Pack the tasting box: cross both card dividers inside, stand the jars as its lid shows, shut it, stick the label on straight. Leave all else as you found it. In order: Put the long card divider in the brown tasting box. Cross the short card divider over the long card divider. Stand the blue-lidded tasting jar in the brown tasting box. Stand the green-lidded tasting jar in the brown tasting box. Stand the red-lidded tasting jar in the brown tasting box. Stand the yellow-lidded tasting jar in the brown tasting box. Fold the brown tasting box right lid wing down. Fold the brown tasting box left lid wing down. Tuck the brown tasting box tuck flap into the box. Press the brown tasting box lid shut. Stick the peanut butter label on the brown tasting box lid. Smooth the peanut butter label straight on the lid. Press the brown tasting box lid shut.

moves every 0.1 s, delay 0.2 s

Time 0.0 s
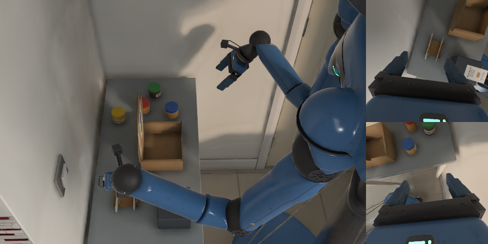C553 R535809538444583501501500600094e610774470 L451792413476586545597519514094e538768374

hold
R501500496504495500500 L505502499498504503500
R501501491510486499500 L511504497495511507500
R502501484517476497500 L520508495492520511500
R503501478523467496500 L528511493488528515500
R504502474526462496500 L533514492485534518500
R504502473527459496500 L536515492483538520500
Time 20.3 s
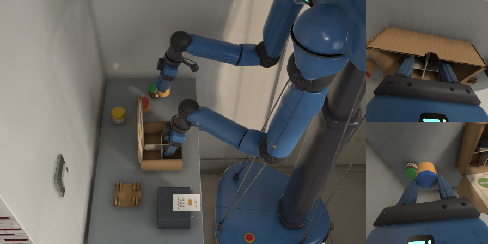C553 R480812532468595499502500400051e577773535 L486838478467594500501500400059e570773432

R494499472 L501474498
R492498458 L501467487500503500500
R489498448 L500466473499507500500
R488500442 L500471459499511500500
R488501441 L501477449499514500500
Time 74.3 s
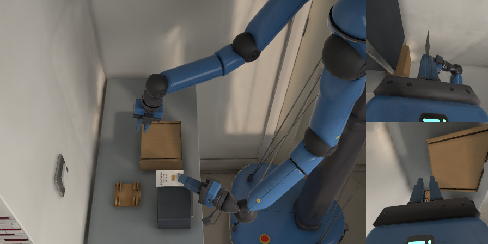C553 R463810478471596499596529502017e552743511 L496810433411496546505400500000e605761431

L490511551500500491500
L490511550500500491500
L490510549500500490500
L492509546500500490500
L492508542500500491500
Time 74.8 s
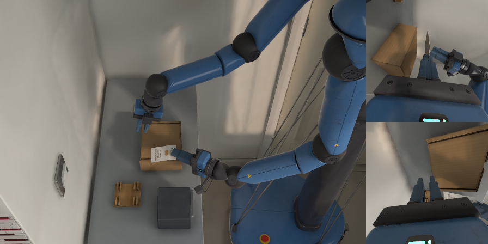C553 R463810477471596499596529502017e552743511 L490815461412510546488401500000e605761424

L495507532500501493500
L497505521500501495500
L499503510
hold
hold
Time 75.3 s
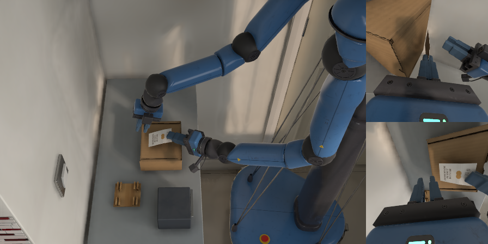C553 R463810478471596499596529502017e552743511 L487819478414522546475403499000e598762424

hold
hold
R502510501 L501504500500501496500
R505521501 L501508499500501493500
R506527501 L500510498500500493500
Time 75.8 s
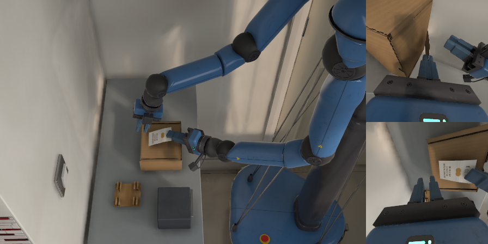C553 R463810477471596499596529502017e552743511 L487819479414523546474403499000e598762424

R506527500 L500509499500499494500
R505522500
R504517500 L500501500500500499500
R502512500
R501509500
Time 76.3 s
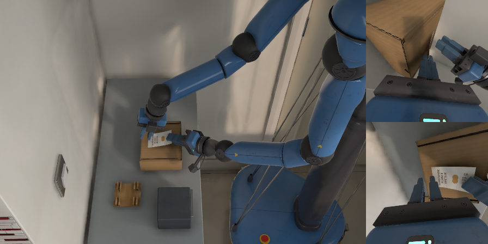C553 R466824478471596499596529502017e552742510 L487823478417531546465406499000e598762424

R501505500 L501500500
hold
hold
R500502500 L501500500500500500513
hold
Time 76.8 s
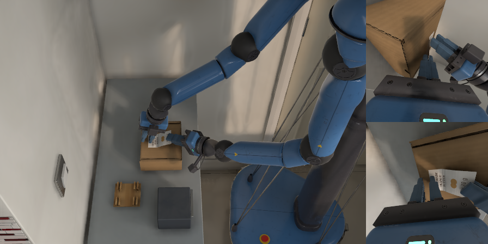C553 R467827478471596499596529502017e551742510 L487823478417531546465406499000e598762425

hold
hold
hold
hold
hold
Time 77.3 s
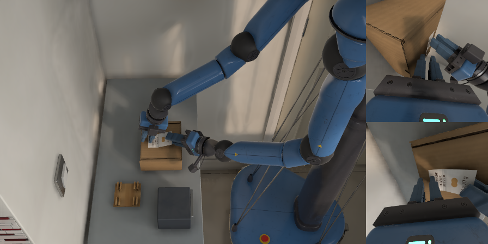C553 R467827478471596499596529502017e551742510 L487823478417531546465406499013e598762425

L500500500
L502500500
L514497500500501500500
L528495501501503500500
L536499502503506500500
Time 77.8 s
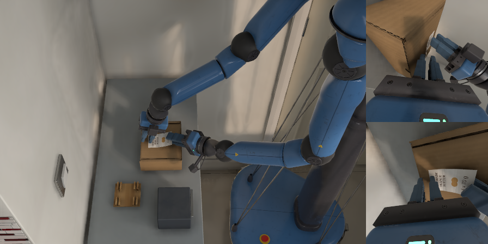C553 R467827478471596499596529502017e551742510 L488823478417531546465406499013e600762423

L536508503504509501500
L523522504503508501500
R501502500 L508531505502506500500
R506502500 L496525503
R512503500 L491515501
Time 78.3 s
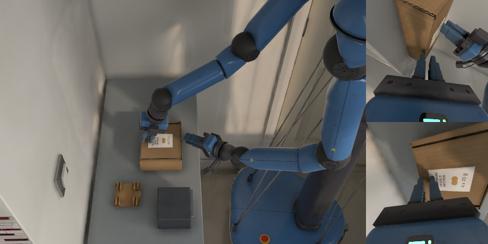C553 R467827478471596499596529502017e551742510 L504828479423528557465406499013e604761422

R519503500 L494507501
R523503501 L499502500500500500500
R522503501 L499502500
R519503501
R519503501
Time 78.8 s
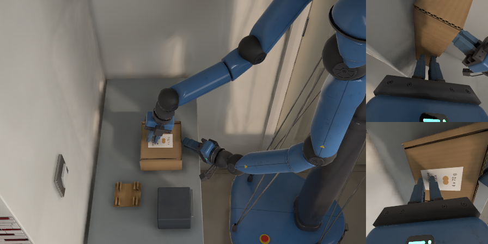C553 R474827478470595499595530502017e561749513 L502834480424527559466406499013e599762424

R520503501
R521503501
R521503501
R519503501
R516503501
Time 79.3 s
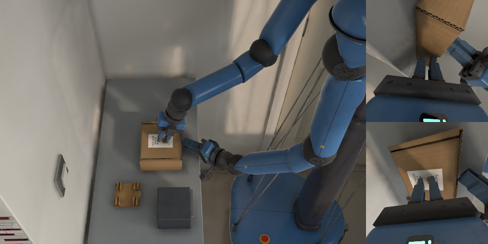C553 R484827478470595499595530502017e571754516 L502834480424527559466406499013e599762424

R511503501
hold
hold
hold
R502489501500500499533 L509499494500500500527
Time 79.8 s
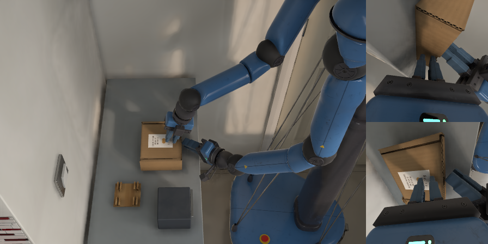C553 R489827478470596499595530502017e574756517 L502834480424527559466406499013e599762424

R502477504 L519497486
R499468514 L522491475
R500466525 L518487468
R500471531 L513490473
R499479532 L507493483
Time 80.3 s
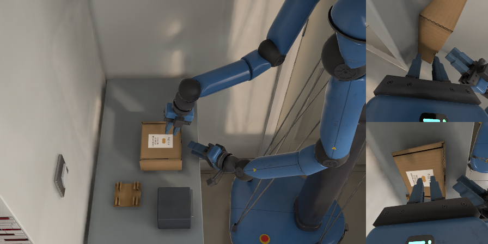C553 R489815484471596499596529502034e577757521 L510831470424527559465406499040e612760422

R498486526 L502497492
R498492517 L500500498
R499496508
hold
hold
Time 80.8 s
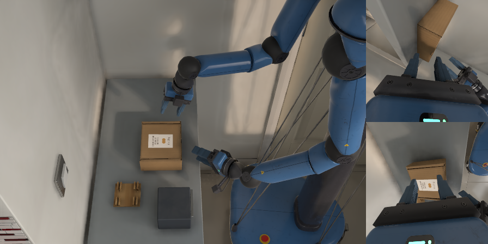C553 R488808496471596499596529502050e580759525 L512829465424527559465406499040e615759424

R501500499
hold
hold
hold
L499499500
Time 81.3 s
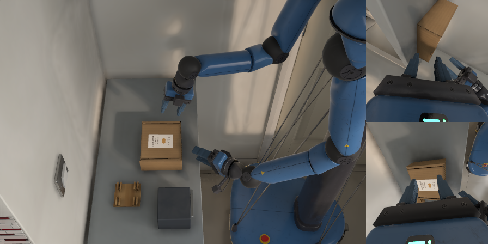C553 R489808496471596499596529502050e580759525 L512829465424527559466406499040e615759424

hold
hold
hold
hold
hold
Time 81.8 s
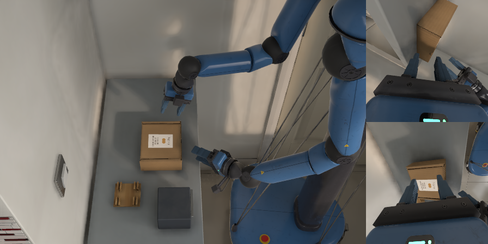C553 R489808496471596499596529502050e580759525 L512829465424527559466406499040e615759424

hold
hold
hold
hold
hold
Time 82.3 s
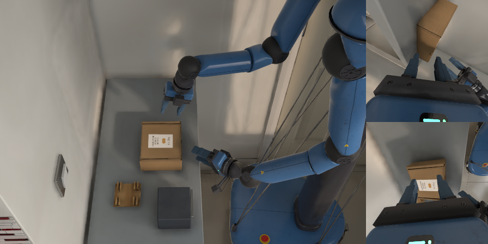C553 R489808496471596499596529502050e580759525 L512829465424527559466406499040e615759424

done
